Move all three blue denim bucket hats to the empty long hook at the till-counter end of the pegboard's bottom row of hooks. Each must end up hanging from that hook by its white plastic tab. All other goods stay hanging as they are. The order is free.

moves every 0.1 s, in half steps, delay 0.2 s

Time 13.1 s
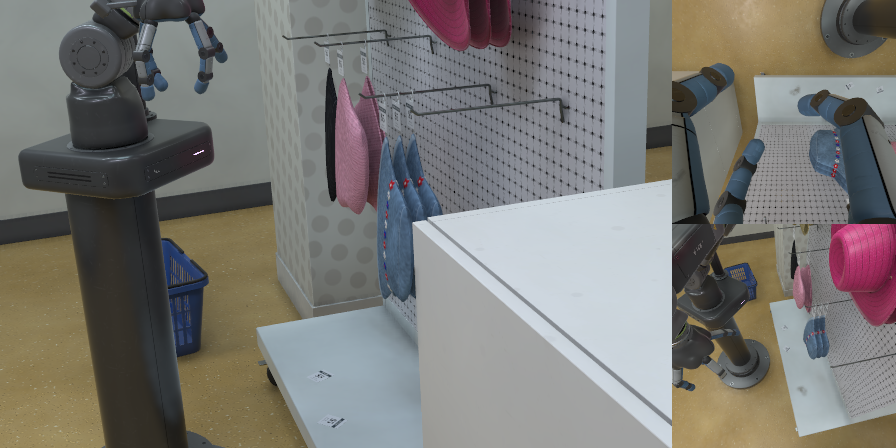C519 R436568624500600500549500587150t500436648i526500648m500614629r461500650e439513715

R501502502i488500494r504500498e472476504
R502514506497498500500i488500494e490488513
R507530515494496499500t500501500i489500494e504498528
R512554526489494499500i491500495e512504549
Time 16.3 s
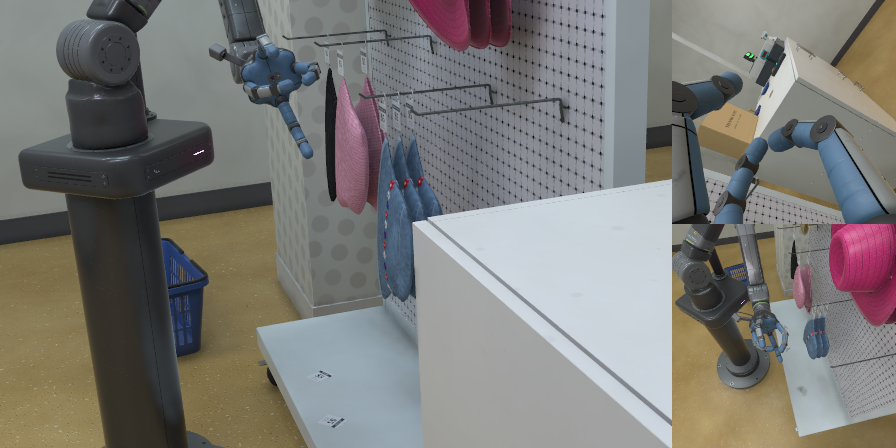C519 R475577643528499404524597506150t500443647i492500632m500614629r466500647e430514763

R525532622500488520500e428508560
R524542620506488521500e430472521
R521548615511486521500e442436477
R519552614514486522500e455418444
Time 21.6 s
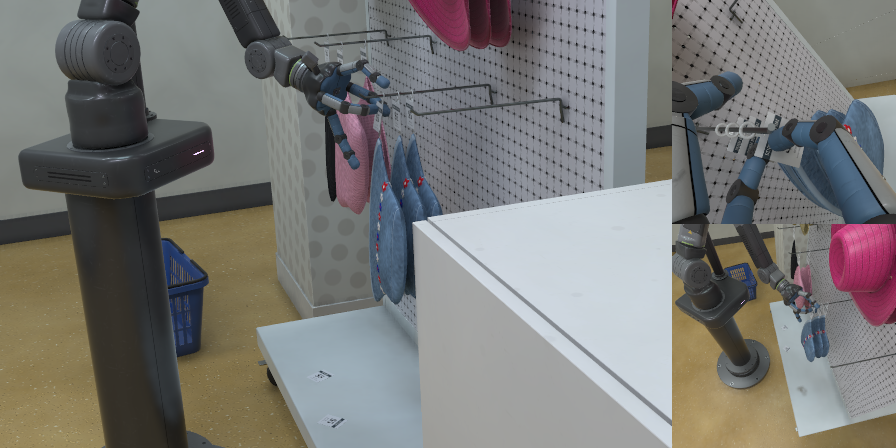C519 R508602702575534444472594521150t500443647i493500632m500614629r482500651e416504761

hold
hold
hold
hold
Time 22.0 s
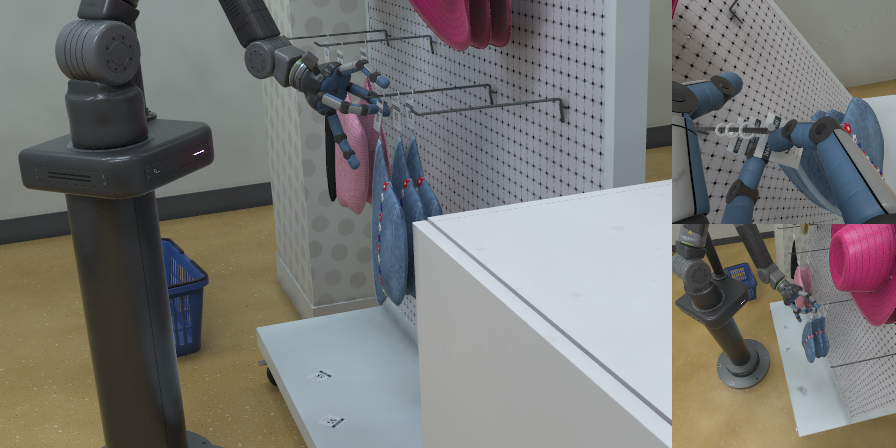C519 R508602702575534444473594521150t500443647i492500632m500614629r481500651e416504761

hold
R492498499498504501500
R483496498498508504500
R475494497496518508500
R472494496495524514500e477502525
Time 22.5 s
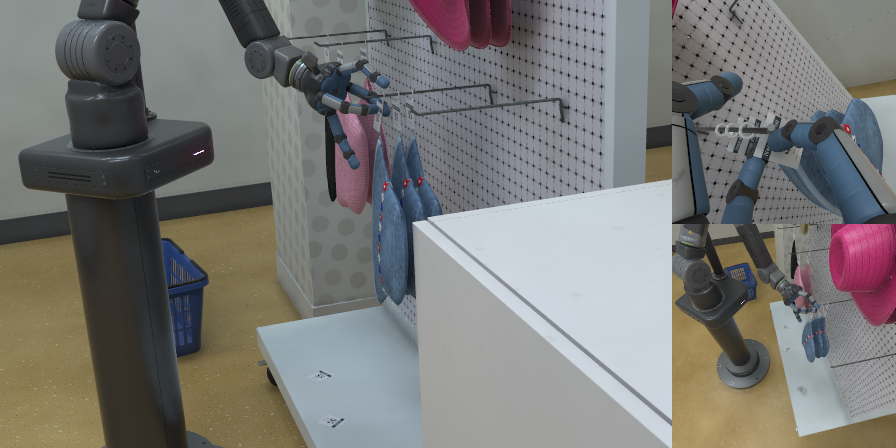C519 R508602702575534443473594521150t500443647i492500632m500614629r481500651e416504761

R470496498495522514500
R473498498497516510500
R475496494498510504500
R478494494498506504500
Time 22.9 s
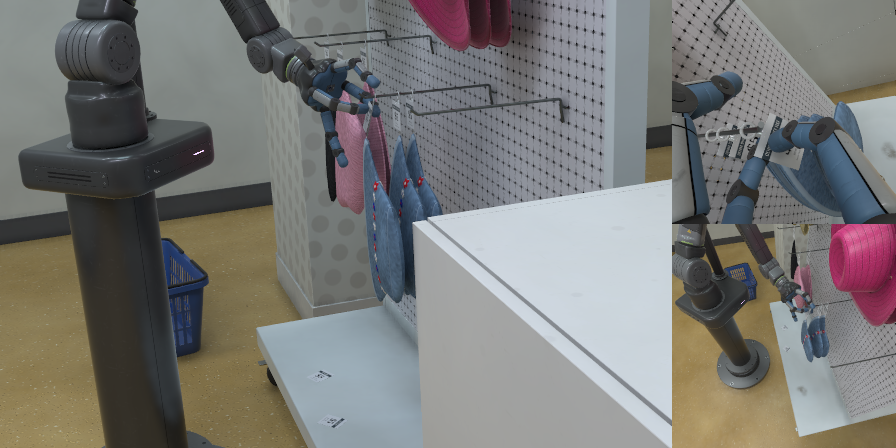C519 R503601701565538434469592522150t500443647i492501632m500614629r481501651e412504764

R478488494498504501500
R481486495
R481484495500502500500
R480484490498504501500
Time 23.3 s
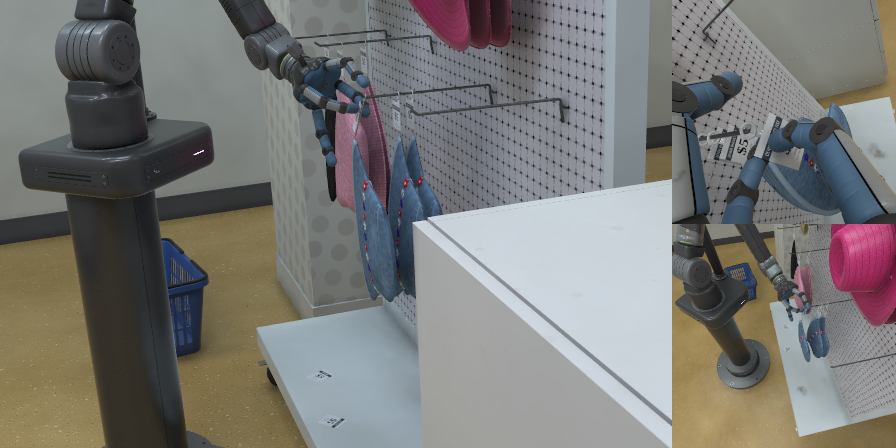C519 R498600700561538431467592522150t500443647i492501632m500614629r481501651e410502763

R478484484498508501500
R474486472498514501500
R473486455500518500500
R477484440497516500500e501494484
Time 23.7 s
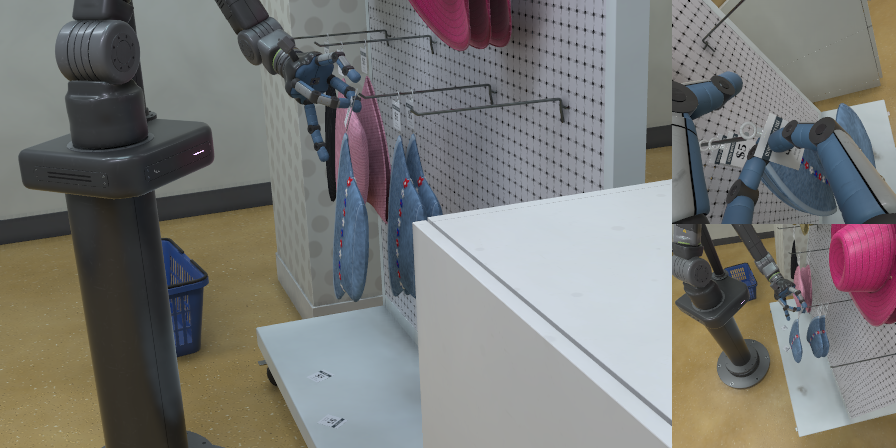C519 R495597699559538429468592523150t500443647i492501632m500614629r481501651e406499759

R495482418498504501500e506492475
R513482402499490506500
R525482385500482507500
R529482380502478509500
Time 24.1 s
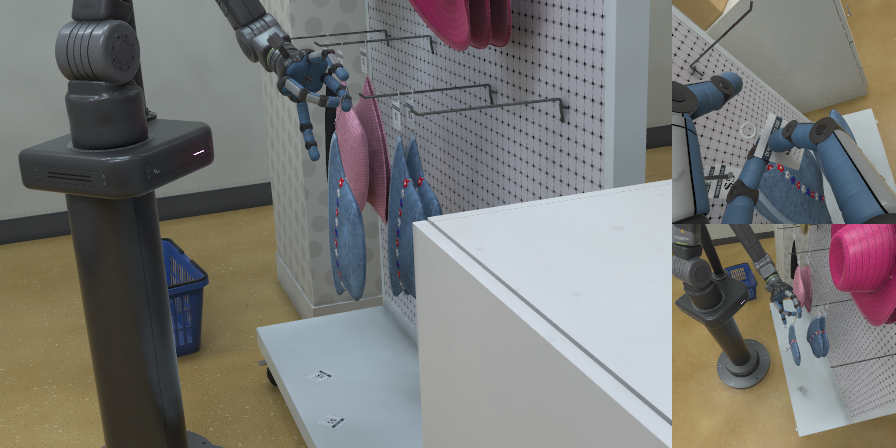C519 R491595688553538424469592524150t500443647i492501632m500614629r481501651e406498756

R528482382503476508500
R528484388502476506500
R521486413501480504500
R515492443501488504500
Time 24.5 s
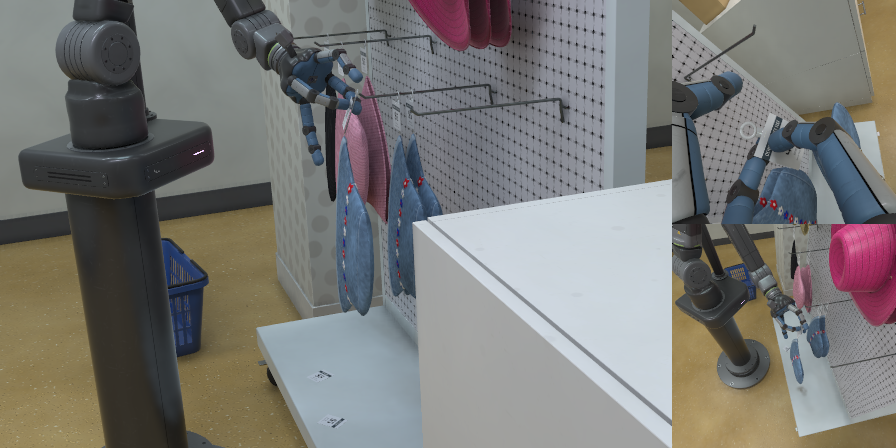C519 R496592667560541431462590521150t500443647i492501632m500614629r481501651e410496745

R508494468500492503500
R509496478
R506496478500496500500
R506498478501496502500e499498473
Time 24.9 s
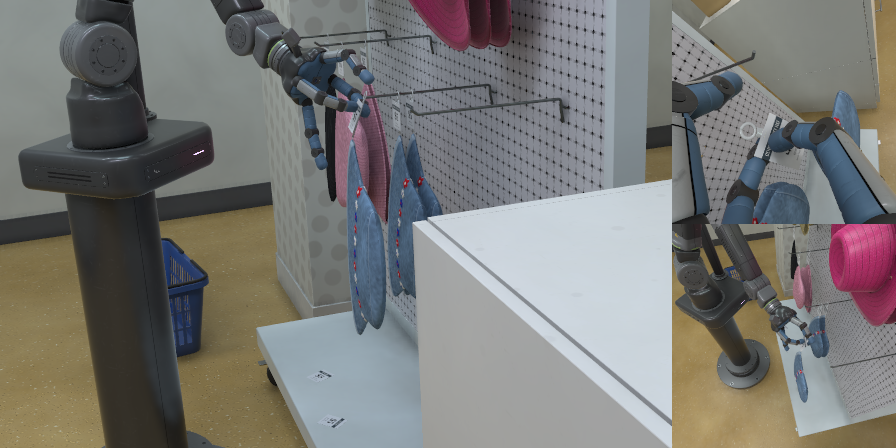C519 R499590655565544437458589518150t500443647i492501632m500614629r481501651e412495736

R506500478501494502500e492494456
R506498478500494503500e485492448
R506498478e481494446
R506496478501496502500e480494447
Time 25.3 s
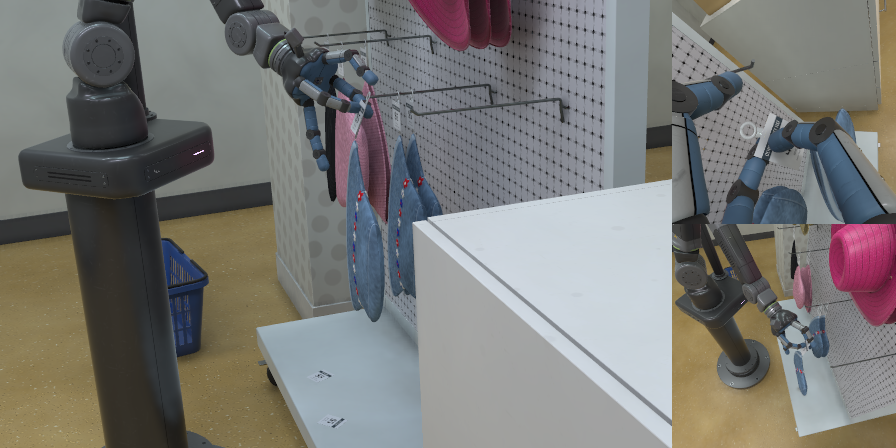C519 R500590651566544439457588517150t500443647i492501632m500614629r481501651e412495731

R507494477501496502500e481496449
R508494474501496502500e482498451
R509498473500496503500e487502450
R510498470e489504450
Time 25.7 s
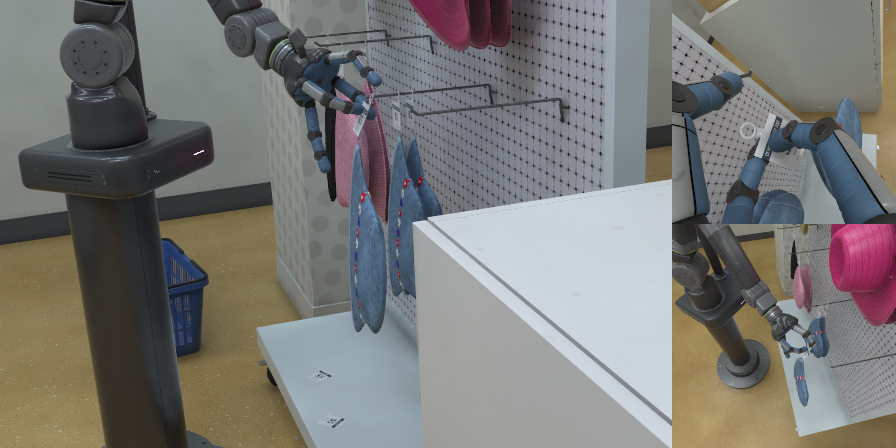C519 R501589647567545441455588516150t500443647i492501632m500614629r481501651e409494721

R510500470500496503500e491506452
R511500469e492508453
R516504458500496503500e499512450
R521506446e509518445
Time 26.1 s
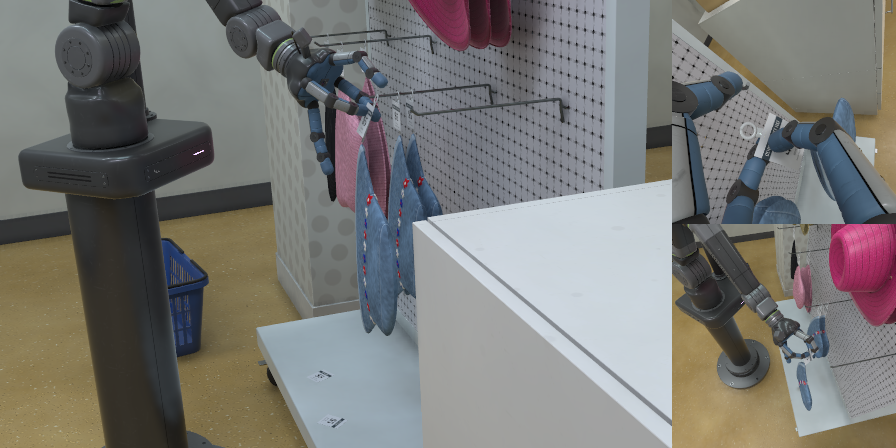C519 R503589642567546442453587515150t500443647i492501632m500614629r481501651e407494713

R521510446500498503500e513520452
R519508455e514516462
R512506473e509510478
Re504504489
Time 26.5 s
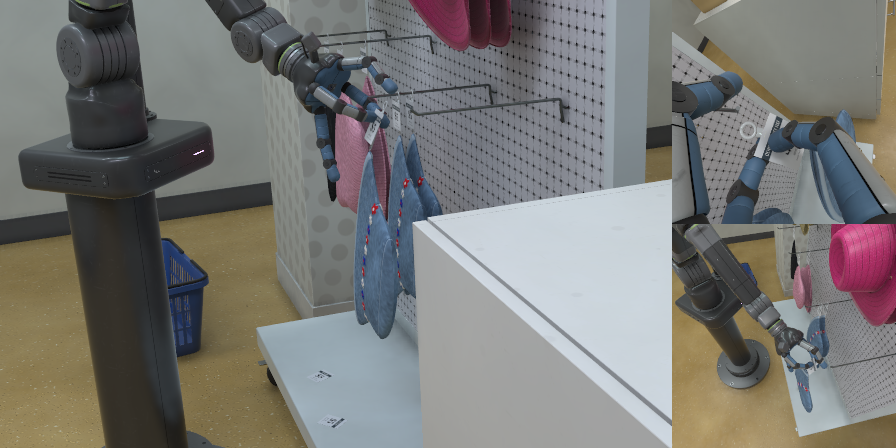C519 R507590634568547443452586514150t500443647i492501632m500614629r481501651e408497704

hold
hold
hold
hold
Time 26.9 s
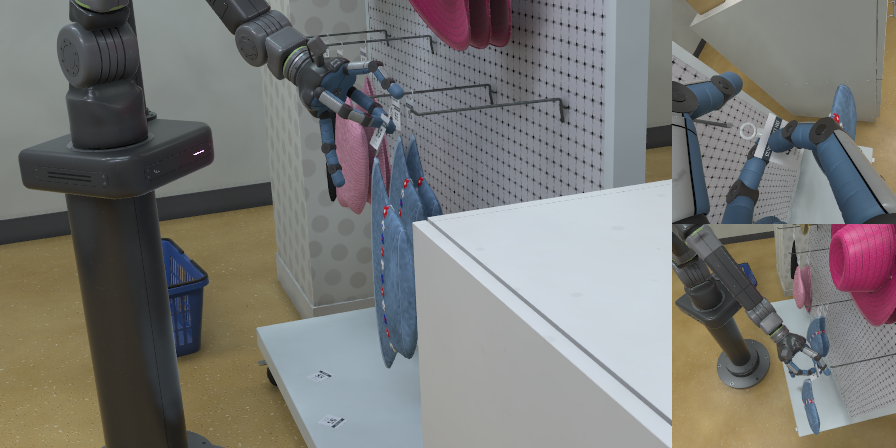C519 R508591630568547443451586514150t500443647i492501632m500614629r481501651e409498701

hold
hold
hold
hold
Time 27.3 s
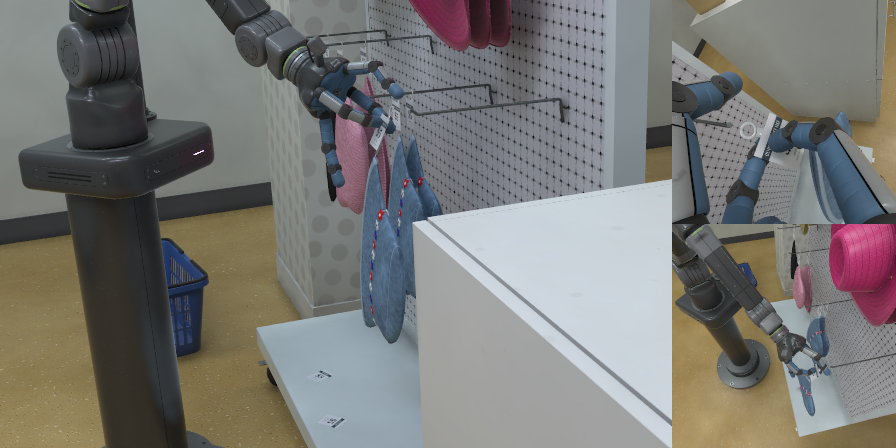C519 R508591630568547443451586514150t500443647i492501632m500614629r481501651e409498701

R500498500498500501500
hold
hold
hold
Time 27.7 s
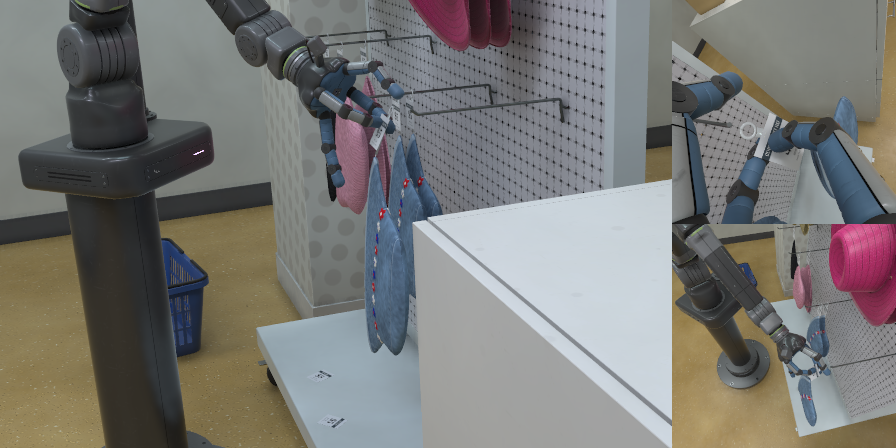C519 R508591630567547443451586514150t500443647i492501632m500614629r481501651e409498701

hold
hold
hold
hold
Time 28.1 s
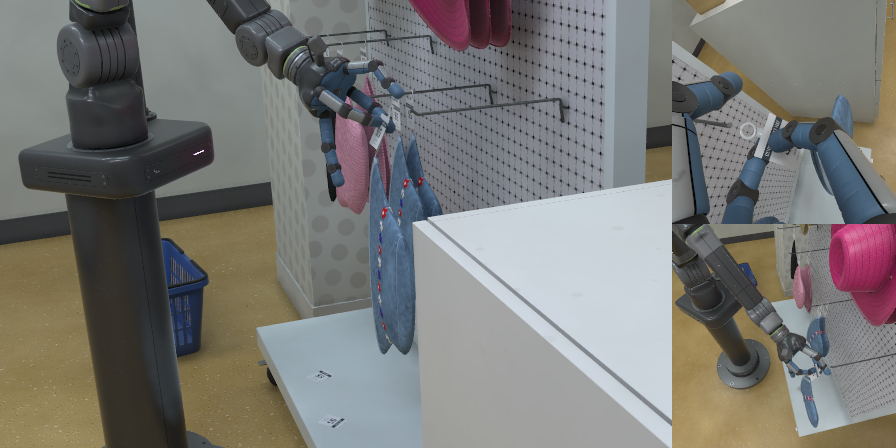C519 R508591630567547443451586513150t500443647i492501632m500614629r481501651e409498701

hold
hold
hold
hold
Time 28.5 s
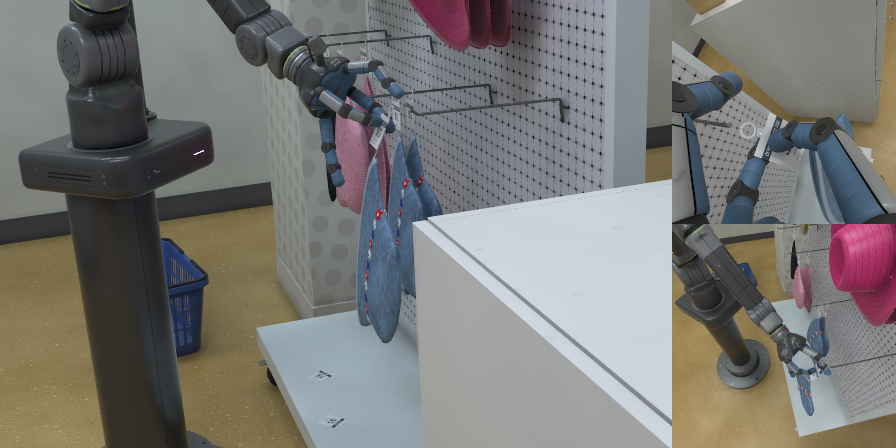C519 R508591630567547443451586513150t500443647i492501632m500614629r481501651e409498701

hold
R510498503
R521496504
R528494504e508506494
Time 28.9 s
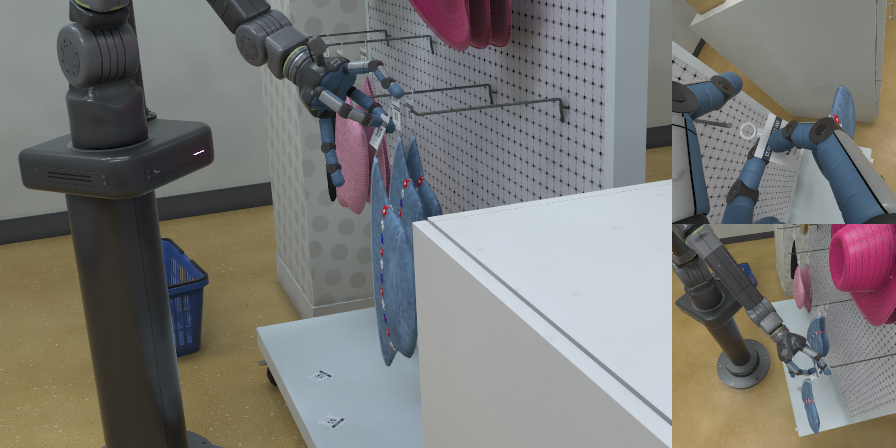C519 R508591630567547443451586513150t500443647i492501632m500614629r481501651e409498701

R528494504e508506491
R522500503
R518506504
R515510503
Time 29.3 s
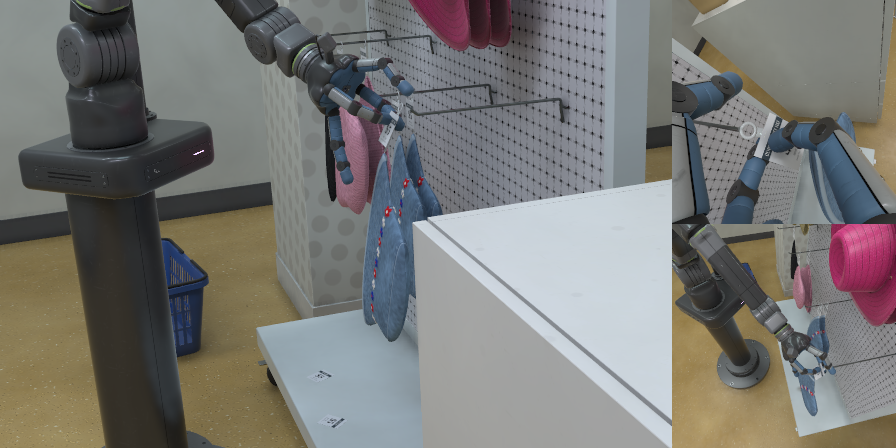C519 R512590631567547443451586513150t500443647i492501632m500614629r481501651e411499700

R514510505
R516512505502502496500
R516514505502502493500
R520514507504502489500
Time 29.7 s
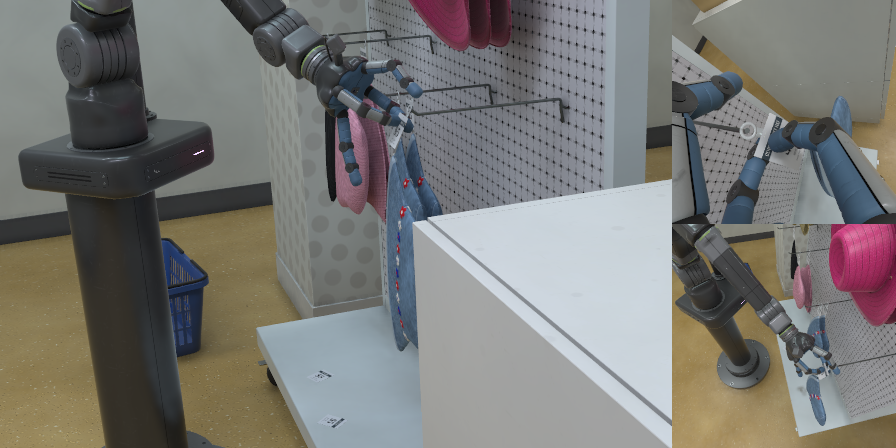C519 R515591631567547443451586513150t500443647i492501632m500614629r481501651e413500699

R523510507503502488500
R527508509503504485500
R534508512505504484500
R547508515507504480500
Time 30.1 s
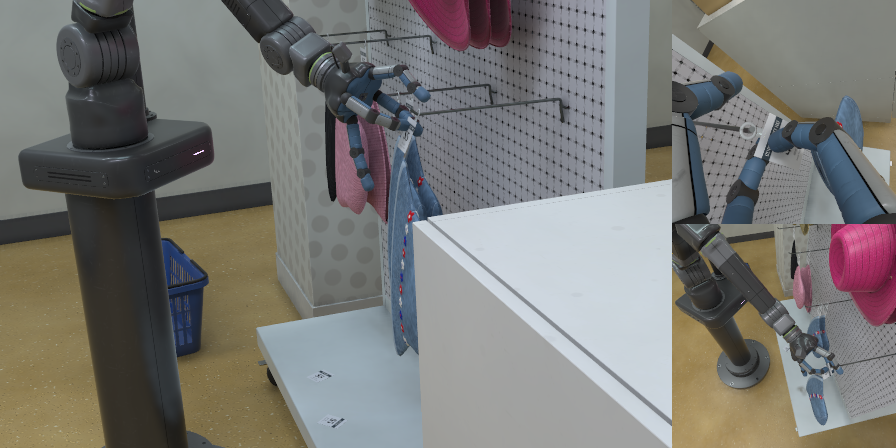C519 R519594632569545443456588516150t500443647i492501632m500614629r481501651e415503696

R556506517506504475500
R564508521506506472500
R566508520506506472500
R563508520508506474500
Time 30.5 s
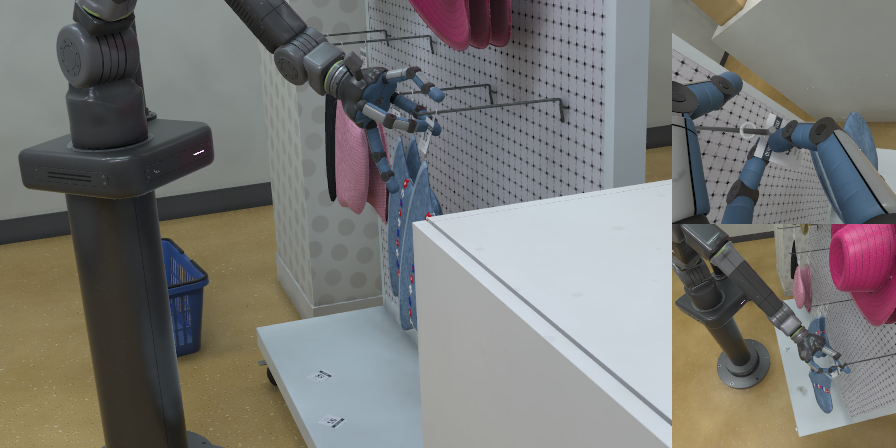C519 R527595635573538443467592520150t500443647i492501632m500614629r481501651e420507693

R557506519507504477500e541536491
R548506516505504481500
R534506512503502488500
R518504504
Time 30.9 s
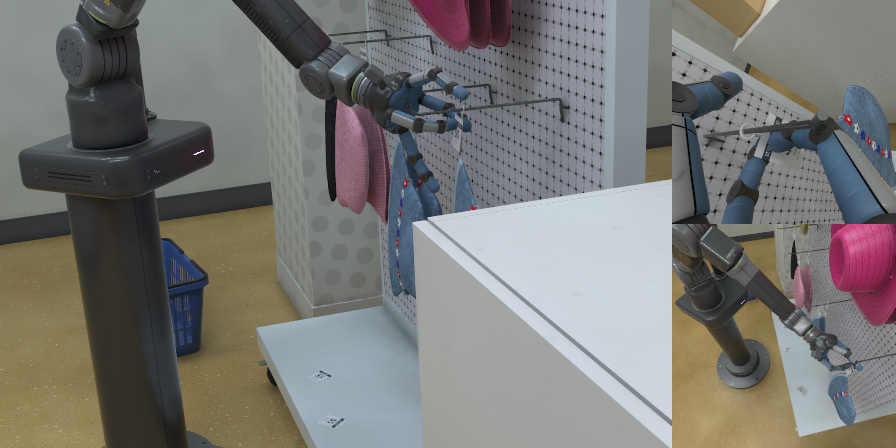C519 R538596638576528441484595525150t500443647i492501632m500614629r481501651e427514689

R507500502500500497500
hold
hold
hold
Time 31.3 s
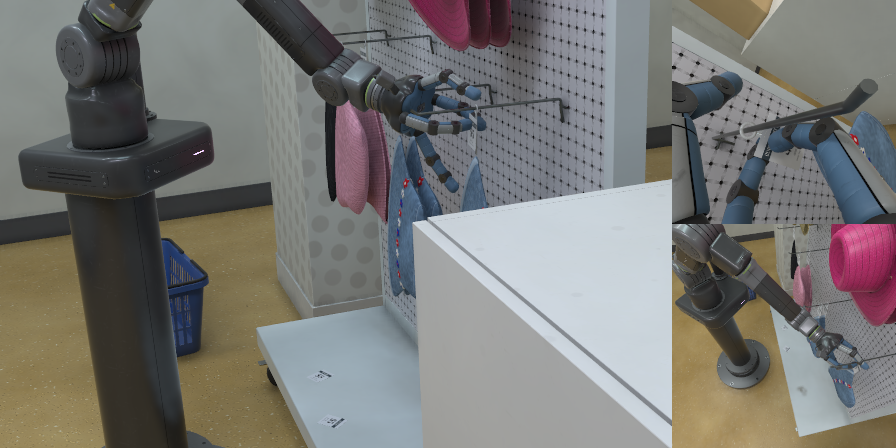C519 R543597640577525441489596527150t500443647i492501632m500614629r481501651e431517689

hold
Ri500498499r494500500
hold
Ri501497499r494500500
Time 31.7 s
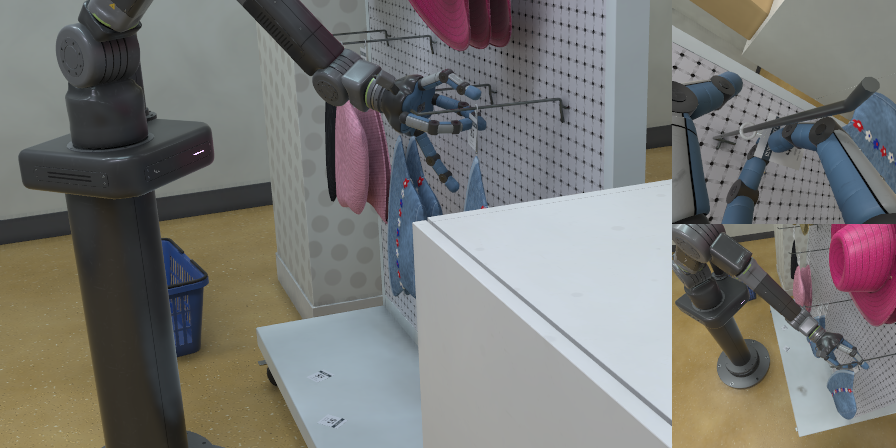C519 R543597640577525441490596527150t500443647i492501632m500614629r481501651e431517689

Ri501499500r494500500
R500502500i501501500r494499499
Rr494499499
Rr494499499
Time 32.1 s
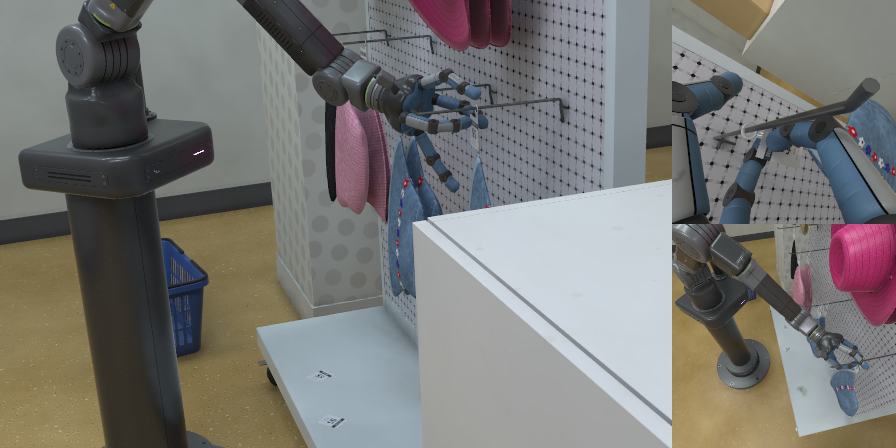C519 R543596640577525441490596527150t500443647i492498631m500614629r475501651e431517689

Ri500501501r494500499
Rr495500499
Rr497500499
Rr500500498
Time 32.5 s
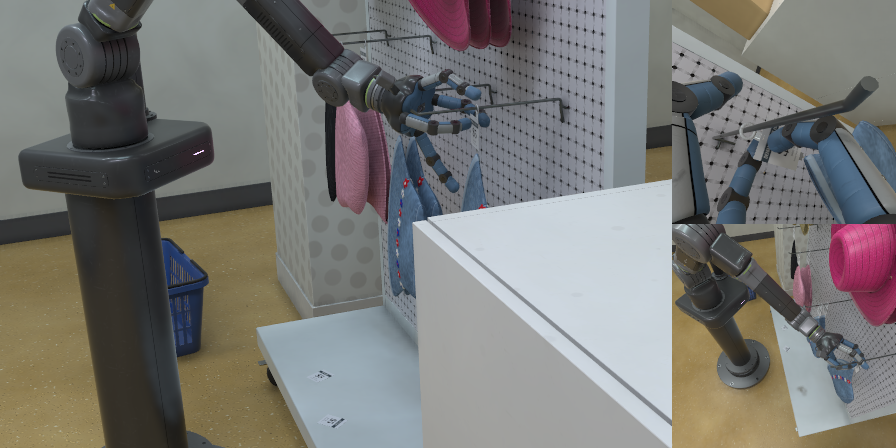C519 R543597640577525441490596527150t500443647i492500631m500614629r468500649e431517689

hold
hold
hold
R497500515
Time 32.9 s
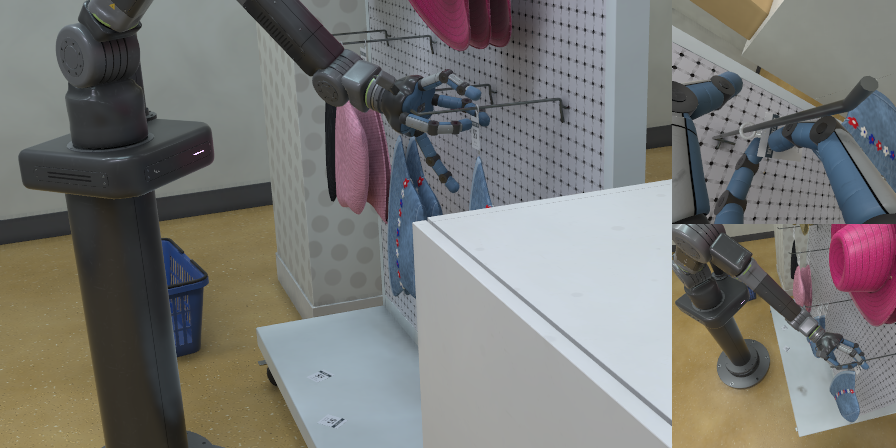C519 R543597640577525441490596527150t500443647i492500632m500614629r466500647e431517689

R493500530
R487500543
R478500544
R459500539498500504500
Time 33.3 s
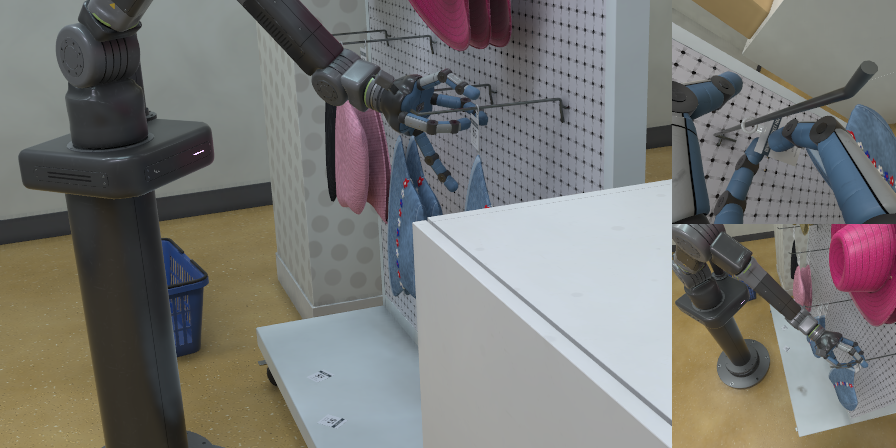C519 R542597642577525441490596527150t500443647i492500632m500614629r466500647e431516690

R440502533498500507500
R412504530497500510500
R392506530497502512500
R380506531495502514500
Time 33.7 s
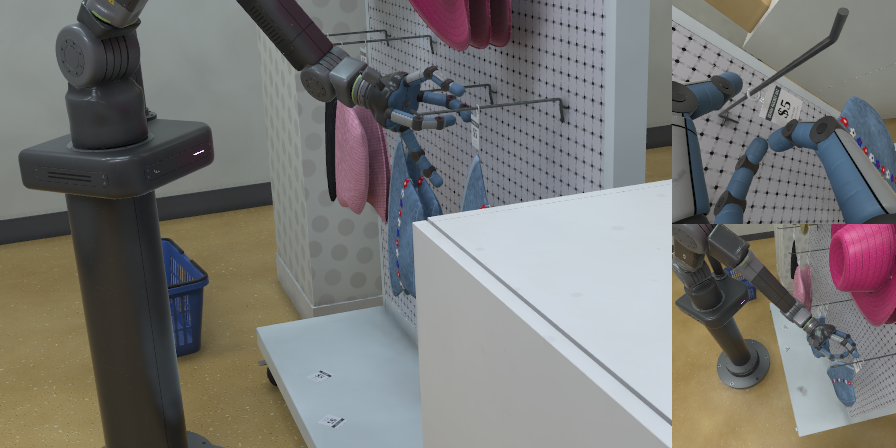C519 R536597649576526441488596526150t500443647i492500632m500614629r466500647e428512693

R377506534495500514500
R380506537495502514500
R389506540497506512500
R419506539499510508500
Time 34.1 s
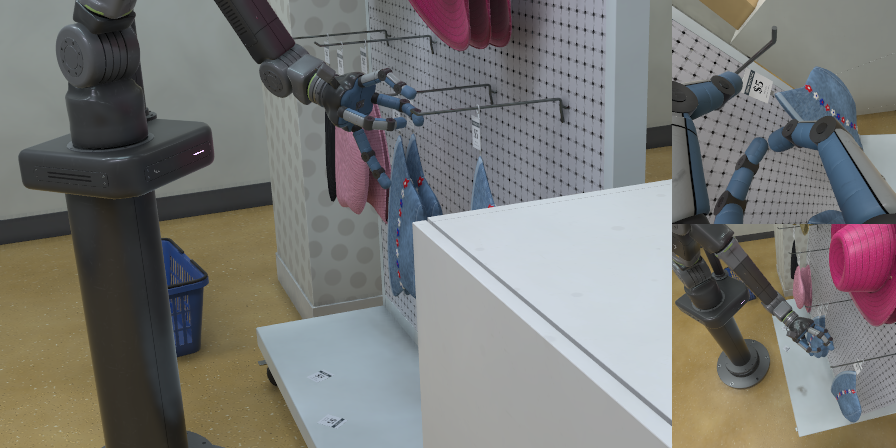C519 R516598655574530440481595524150t500443647i492500632m500614629r466500647e419503699

R451506538499512506500
R474504535501514504500e508492544
R480504536500516503500e518492562
R482502536501516502500e519494574
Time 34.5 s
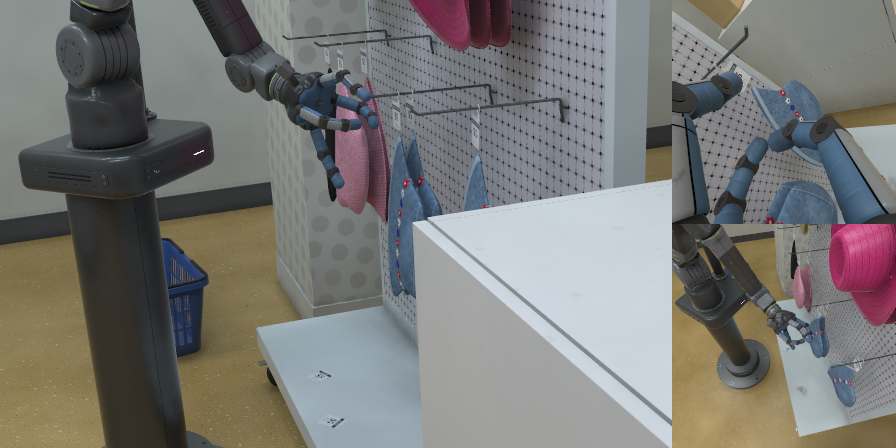C519 R499599662569533436476594524150t500443647i492500632m500614629r466500647e412498706

R484504538500514500500e519496574
R486502541500514500500e515498572
R487502543500514500500e512500569
R488502544498514501500e510502565
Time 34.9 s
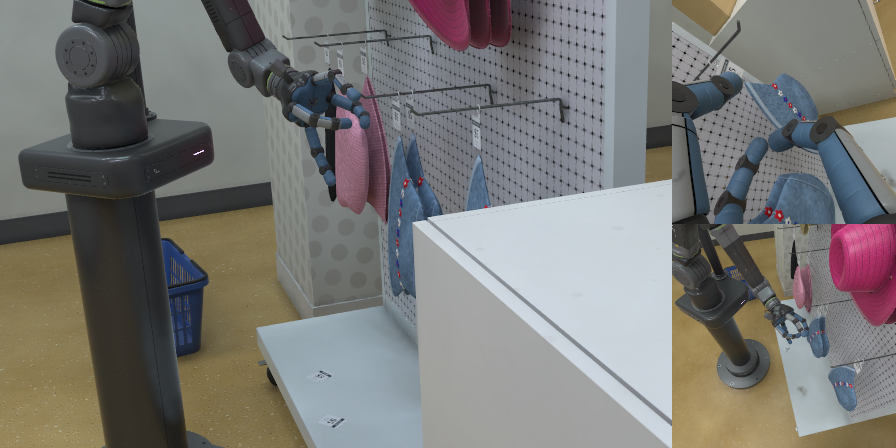C519 R496600668563534430477594526150t500443647i492500632m500614629r466500647e415497718

R488502544498512501500e508504562
R487504553500512500500e504506568
R484504565500510500500e497506575
R482504575500510500500e491508580
